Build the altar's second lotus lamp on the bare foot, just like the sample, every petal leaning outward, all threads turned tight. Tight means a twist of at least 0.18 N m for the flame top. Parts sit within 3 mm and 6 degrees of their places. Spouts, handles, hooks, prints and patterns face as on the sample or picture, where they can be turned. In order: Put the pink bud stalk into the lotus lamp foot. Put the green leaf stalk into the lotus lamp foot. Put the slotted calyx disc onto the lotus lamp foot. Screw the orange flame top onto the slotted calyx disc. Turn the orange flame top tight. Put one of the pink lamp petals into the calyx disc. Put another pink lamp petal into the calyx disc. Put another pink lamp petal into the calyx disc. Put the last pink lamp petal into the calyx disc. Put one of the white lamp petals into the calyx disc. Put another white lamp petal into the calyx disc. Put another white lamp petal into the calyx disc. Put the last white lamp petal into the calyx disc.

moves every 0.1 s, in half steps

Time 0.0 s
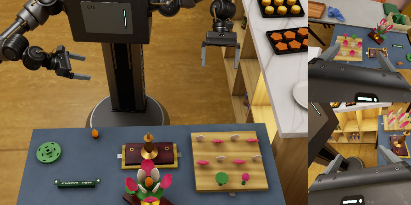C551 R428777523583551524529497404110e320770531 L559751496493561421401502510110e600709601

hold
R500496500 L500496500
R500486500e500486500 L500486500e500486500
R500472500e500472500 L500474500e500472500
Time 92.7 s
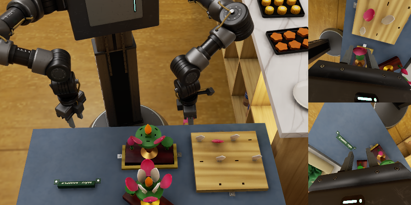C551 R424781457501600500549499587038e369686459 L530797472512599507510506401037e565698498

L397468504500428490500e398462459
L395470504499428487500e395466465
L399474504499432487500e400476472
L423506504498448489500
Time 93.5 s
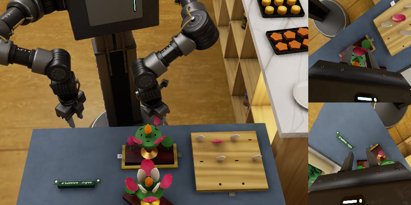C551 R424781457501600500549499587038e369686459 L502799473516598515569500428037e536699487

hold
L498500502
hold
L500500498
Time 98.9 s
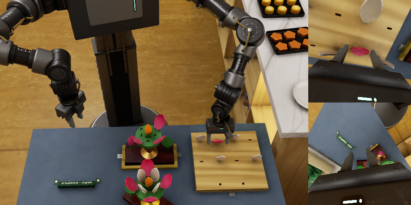C551 R424781457501600500549499587038e369686459 L564838469500599488400500498067e587728517

hold
hold
L500500502
hold
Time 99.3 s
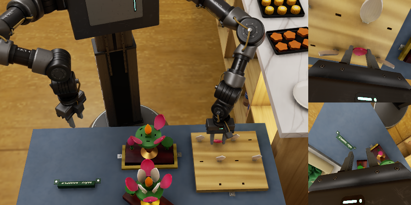C551 R424781457501600500549499587038e369686459 L564838469500599488400500498039e587728517

hold
hold
L500478500500500500495
L498454498502502500500
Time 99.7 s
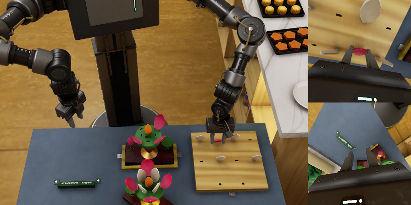C551 R425781457501600500549499587038e369686459 L564836469500599488400500498037e587727517

L487428493502510500500
L471416494502522498500
L445416498504544499500
L423428504509562498500
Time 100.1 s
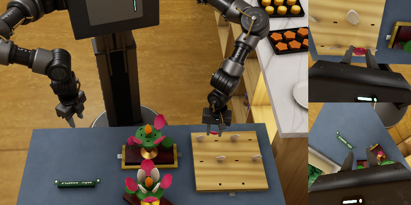C551 R425781457501600500549499587038e369686459 L556819469498600490402500521037e588716516

L411436505509572498500
L407436504508574500500e455444455
L409438505506574501500e454442459
L410436507505574503500
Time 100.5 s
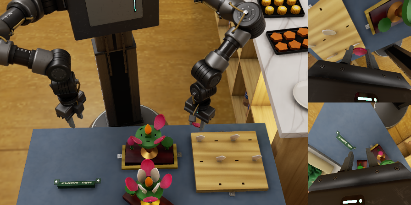C551 R424781457501600500549499587038e369686459 L537806470496600497426499568037e580705507

L410438507505574505500
L408438507505574505500
L409438505505574505500
L409436505505574507500
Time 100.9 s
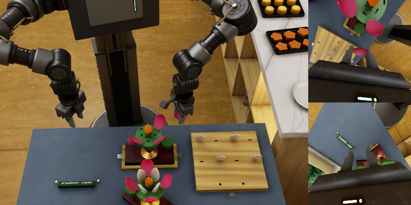C551 R425781457501600500549499587038e369686459 L518793471492600504471494596037e569695500

L409436505502574509500
L408438507502574511500
L408440507501574513500
L409446505501572513500e432454483
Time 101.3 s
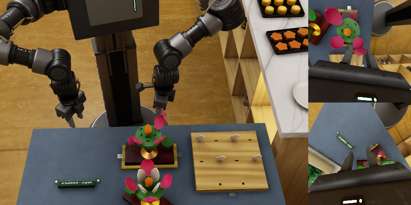C551 R424781457501600500549499587038e369686459 L500781472488599510524493597037e556685496

L411464505499572512500
L413484505499570514500
L423524506499560514500
L442562504499546512500
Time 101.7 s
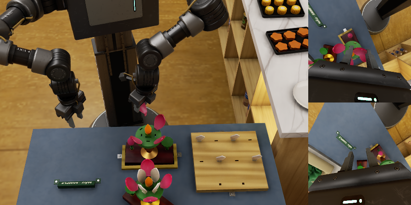C551 R424781457501600500549499587038e369686459 L482781473485598516566498575037e542682492

L467588503498530508500
L486592499499514504500
L498574500
L500552502
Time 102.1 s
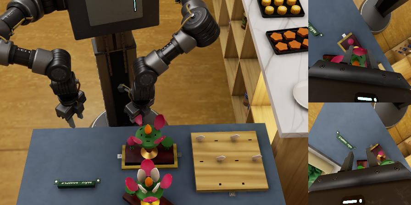C551 R425781457501600500549499587038e369686459 L479798473484597517573499569037e536695488

L500526502498500500500
hold
L500500500
hold
hold
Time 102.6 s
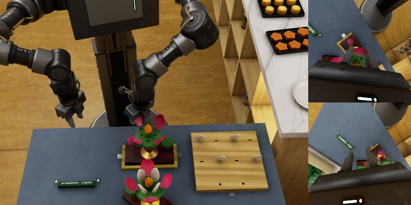C551 R424781457501600500549499587038e369686459 L479800473485597517573500568037e536697488

L502500498
L504504499498498500500
L504508501
L502514502
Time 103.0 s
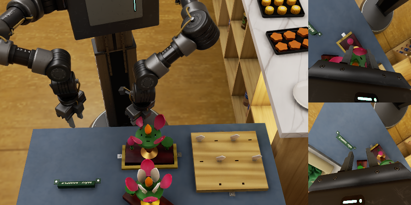C551 R424781457501600500549499587038e369686459 L480801473485598516572500569037e536698488

L500520498
L503528497
L505526497
L505520497498500498500
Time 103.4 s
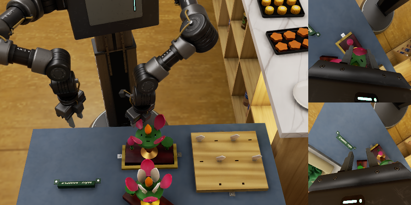C551 R424781457501600500549499587038e369686459 L479805473484597516572500569037e536701487

L505514495
hold
hold
hold
L505508497
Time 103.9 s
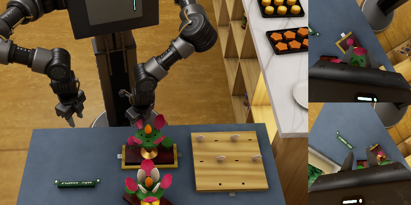C551 R424781458501600500549500587038e369686459 L479805473485598516572500569037e535701487

L502506498500500500525
L502504498
hold
hold
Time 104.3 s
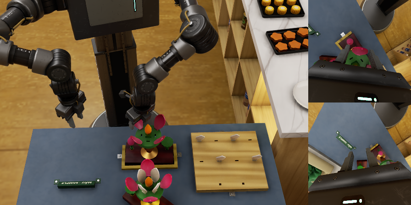C551 R424781457501600500549499587038e369686459 L480806473485598516572500569057e535702487

hold
hold
hold
L502478498
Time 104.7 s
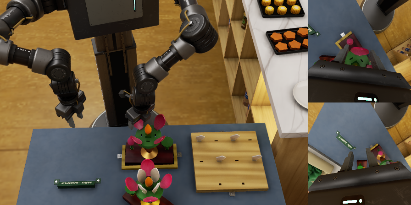C551 R424781457501600500549499587038e369686459 L480805473485598516572500569062e535701487

L505452497
L511424494500496498500
L520414494498490498500
L545416489497476495500
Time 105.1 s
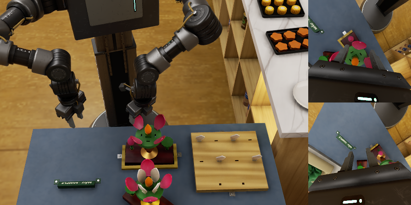C551 R424781457501600500549499587038e369686459 L482792472485598515570500571062e539691489

L573438485493462492500
L598472481492448492500
L611502479489438494500
L615522480489434494500e589514534
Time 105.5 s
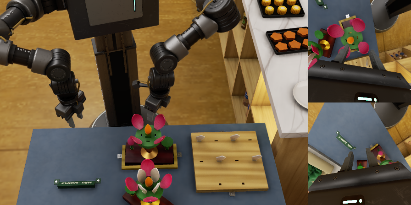C551 R424781457501600500549499587038e369686459 L500785468487599504542502591062e555686495

L613528482489436495500e582516536
L612530484488436497500
L613530482487434501494
L611530481487436503500
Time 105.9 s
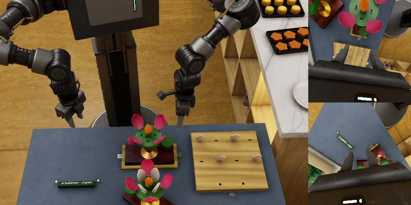C551 R424781457501600500549499587038e369686459 L523791464490599490496509599062e573690504

L614530482487434505500
L613528482486436507500
L613528482486436509500
L611526481483438511500e560532560
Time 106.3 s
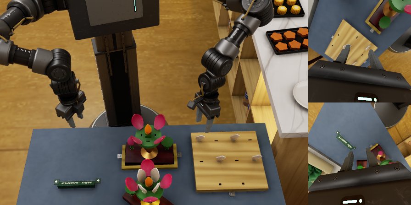C551 R425781457501600500549499587038e369686459 L547797460492597477451517586056e588698516

L611528481483436513500
L613526482484438515500
L613528482484438517500
L611528481482440518500
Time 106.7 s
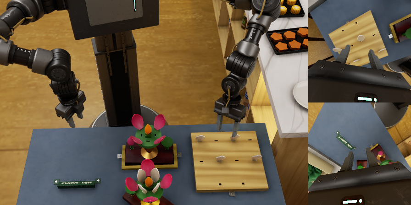C551 R424781457501600500549499587038e369686459 L570802457496593463418518554056e599706528

L613530482481440520500
L607538480481444522500
L599550479483448523500
L579566476486460519500
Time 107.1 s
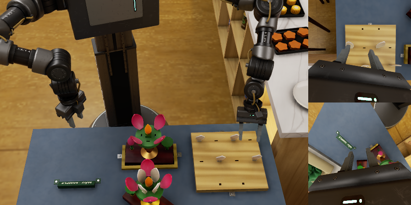C551 R424781457501600500549499587038e369686459 L592811453500587451401507514056e604716538

L559580474489470514500e484560488
L532590474492482508500e473566474
L515592477495490505500e465568466
L502576482
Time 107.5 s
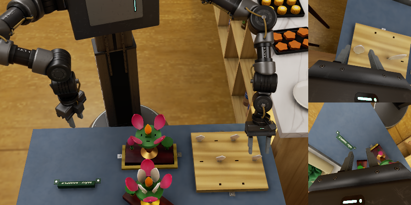C551 R425781457501600500549499587038e369686459 L602828448501584446400500498056e599729534

L497554487
L495530495
hold
L498500500
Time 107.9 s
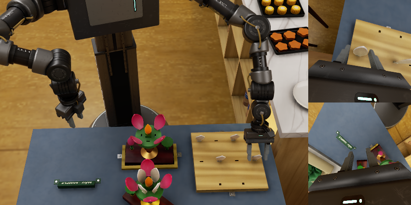C551 R425781457501600500549499587038e369686459 L602836446501584446400500498056e595735531

hold
L498500500500500500489
L496498499
L496498499500500500470
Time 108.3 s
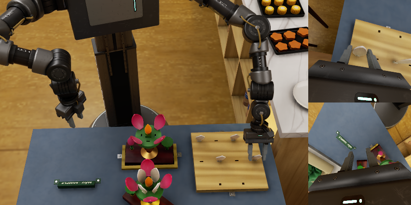C551 R425781457501600500549499587038e369686459 L601836446501584446400500498038e595735531

hold
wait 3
L500502500500500500496
hold
hold
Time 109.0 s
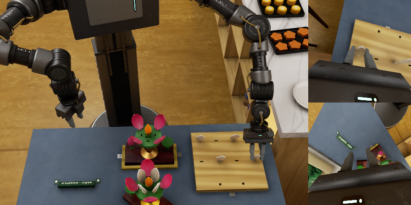C551 R424781457501600500549499587038e369686459 L601835446501584446400500498028e595735531

L498478498
L497454495
L492424492
L475412494
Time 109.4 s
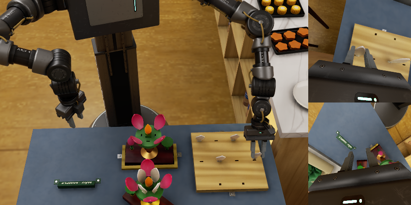C551 R425781457501600500549499587038e369686459 L600827445501584446400500498028e598729532

L447414497
L418432500498502500500
L399446504
L392454505498502502500e498474489
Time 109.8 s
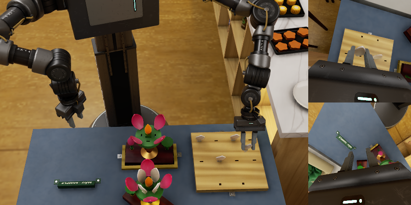C551 R424781457501600500549499587038e369686459 L586812446501583445400500498028e601720534

L390456505498502502500e492476480
L390458507e486482472
L390458507498502500500e481480465
L392458505
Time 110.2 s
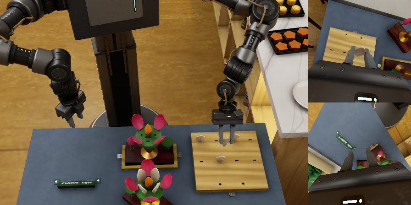C551 R424781457501600500549499587038e369686459 L563803447500582443400500499028e599716529

L390458505498502502500
L392458505
L392458507498502502500
L390456507e441472434
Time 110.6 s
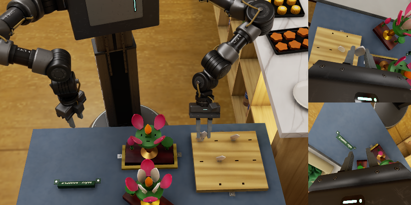C551 R425781457501600500549499587038e369686459 L541794448499581442400499501028e591712519

L390458507498500500500e428466425
L392458505498500500500e420464425
L390458507498502500500
L390458507498502500500
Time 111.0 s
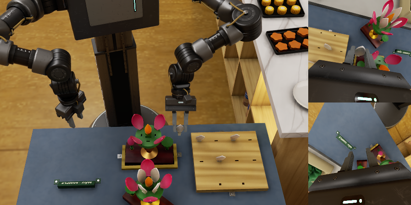C551 R424781457501600500549499587038e369686459 L518785449498580440400499502028e575705504

L392462507498500500500
L394472507498500500500
L407500506
L425532504498500500500
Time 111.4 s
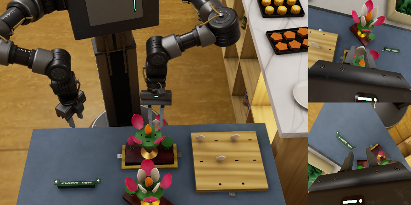C551 R424781457501600500549499587038e369686459 L497780451499579439400500502028e554700492

L456560503e451546481
L482572500e477554491
L498566500e498552500
L502552502e504542501
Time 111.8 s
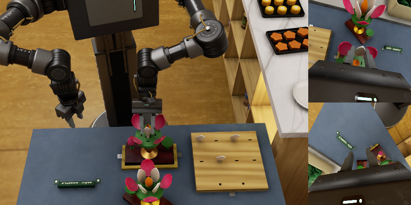C551 R424781457501600500549499587038e369686459 L490794451499579439400500502028e547711490

L502526502
L500512502
hold
hold
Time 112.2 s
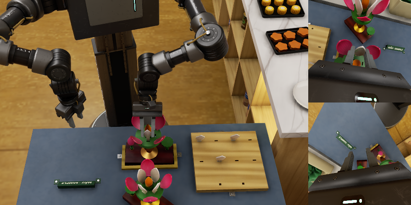C551 R424781457501600500549499587038e369686459 L490797451499579439400500502028e547714490

L500506500498500502500
L500514500
L500524502498502502500
L500528502
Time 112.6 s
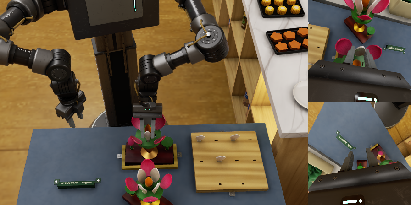C551 R424781457501600500549499587038e369686459 L490799451498578438400499502028e548716490

L500524502
L500520502
hold
hold
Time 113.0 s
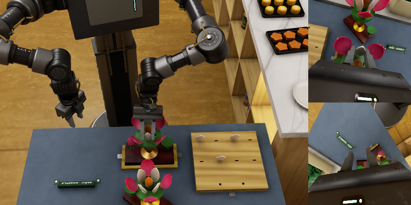C551 R424781457501600500549500587038e369686459 L490802451497577436400499503028e549719491

hold
L500508502
L500506502504500501520
hold
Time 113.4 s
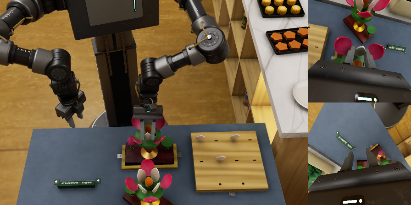C551 R424781457501600500549499587038e369686459 L491802451497578437400498503029e549718491

L500504502
hold
L500498500
hold
hold
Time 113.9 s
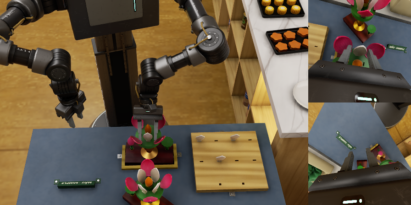C551 R424781457501600500549499587038e369686459 L490803451497578438400498503048e549719491

L501480506
L503456515500500500508
L511432523502500498500
L527428526506500499500
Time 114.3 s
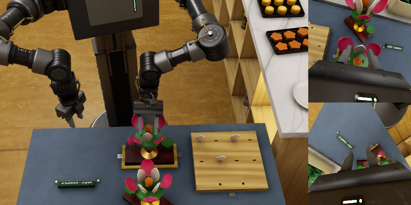C551 R424781457501600500549499587038e369686459 L491795454497579438400498503055e549713491

L560454515516498500500
L594494500525498499500e594474537
L609522489529498500500
L612534486529500500500
